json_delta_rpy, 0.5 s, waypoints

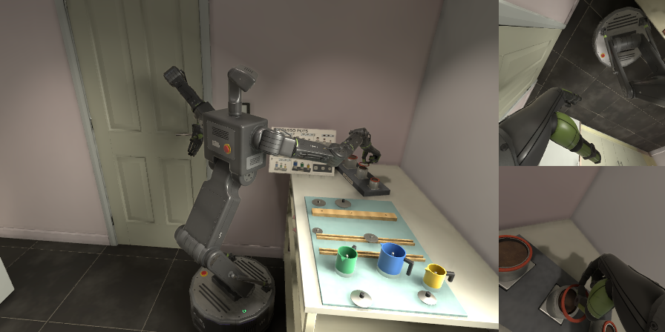R 698 -384 105, 0 1 -100, 87 -49 0, 0, tips 18 38 107, 19 52 108, 6 45 65, -10 41 58, -21 42 52. L 26 380 161, -88 -37 -30, -21 -25 94, 96, tips 15 12 123, 21 -106 124, 4 -106 125, -13 -107 122, -28 -104 102. Base. Camera -851 -983 785, 64 64 -42, 72 -70 2

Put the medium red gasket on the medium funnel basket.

{"right": {"position": {"x": 4.2, "y": 1.5, "z": -18.0}, "rotation": {"roll": -0.3, "pitch": 0.1, "yaw": -0.2}, "thumb": {"thumb_x": 0.8, "thumb_y": 3.7, "thumb_z": -2.6}, "index": {"index_x": 0.7, "index_y": -4.1, "index_z": -2.3}, "middle": {"middle_x": 0.0, "middle_y": 0.1, "middle_z": 0.0}, "ring": {"ring_x": -0.2, "ring_y": -0.5, "ring_z": 0.6}, "little": {"little_x": 1.0, "little_y": -0.8, "little_z": 0.5}}, "left": {"position": {"x": -0.1, "y": -0.6, "z": 0.3}}, "base": {"forward": 0.1, "left": 0.0, "turn_left": 0.0}}
